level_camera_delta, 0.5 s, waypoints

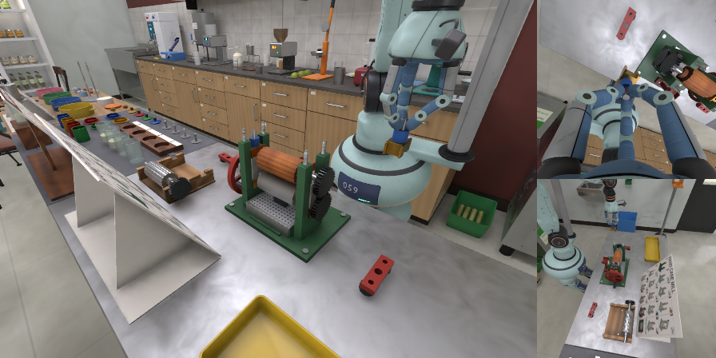R 220 137 404, -1 100 1, -73 -1 68, 6, tips 0 -12 146, 9 5 147, -10 6 147. Base. Camera 424, -1 52 85, 100 1 0

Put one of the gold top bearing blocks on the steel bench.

R538615489499501498494t500513494i484490489m516490489 B500501500
